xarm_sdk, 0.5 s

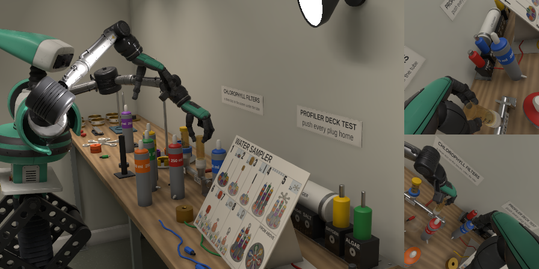R 354 -297 386, 0 0 -100, 100 0 0, 96, tips 15 -12 123, 21 106 124, 4 106 125, -13 107 122, -28 104 102. L 554 -181 192, 3 0 -100, -71 71 -2, 23, tips 14 -26 124, 24 -64 126, 6 -65 125, -10 -43 56, -22 -42 51. Base. Camera -132 -1788 623, 39 89 -23, 91 -41 -4
right.set_servo_cartesian([353.9, -296.7, 386.5, -179.9, 0.0, 90.0])
right.set_gripper_position(850)
right.move_thumb(14.9, -12.0, 123.1)
right.move_index(21.1, 105.6, 124.2)
right.move_middle(3.9, 106.3, 125.3)
right.move_ring(-12.6, 106.7, 121.6)
right.move_little(-28.2, 104.4, 102.2)
left.set_servo_cartesian([553.5, -181.1, 191.5, -179.0, 1.2, -134.9])
left.set_gripper_position(203)
left.move_thumb(14.5, -26.5, 124.3)
left.move_index(23.9, -63.8, 125.5)
left.move_middle(6.0, -64.9, 125.4)
left.move_ring(-10.0, -43.0, 55.7)
left.move_little(-21.9, -41.9, 50.6)
base.move(0.0, 0.0, 0.0)

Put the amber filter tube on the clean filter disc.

right.set_servo_cartesian([354.1, -296.7, 386.5, -179.9, 0.0, 90.0])
left.set_servo_cartesian([553.4, -181.3, 190.5, -179.0, 1.2, -134.9])
left.set_gripper_position(261)
left.move_thumb(13.7, -22.5, 124.4)
left.move_index(24.1, -66.3, 125.2)
left.move_middle(6.0, -67.8, 125.4)
left.move_ring(-10.1, -43.2, 55.6)
left.move_little(-21.2, -41.1, 51.3)
base.move(0.0, 0.1, 0.0)
